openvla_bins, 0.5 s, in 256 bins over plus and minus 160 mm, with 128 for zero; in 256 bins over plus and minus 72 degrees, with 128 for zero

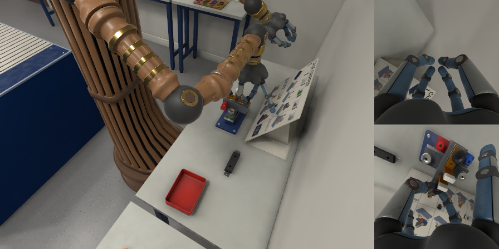R 276 -120 978, 10 71 69, 77 -50 40, 18, tips 0 -18 178, 129 0 171, 1 20 178, -126 0 172. L 531 -438 1135, 79 44 42, 32 -89 34, 19, tips 0 19 179, 20 0 179, 0 -19 179, -19 0 179. Base. Camera 845, 0 -63 -78

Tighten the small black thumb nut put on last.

128 128 128 128 150 155 5 128 128 128 126 128 129 128 128 128 131 128 129 128 128 128 128 128 128 25 128 128 128 128 128 128 128 128 128 128 128 128 128 128 128
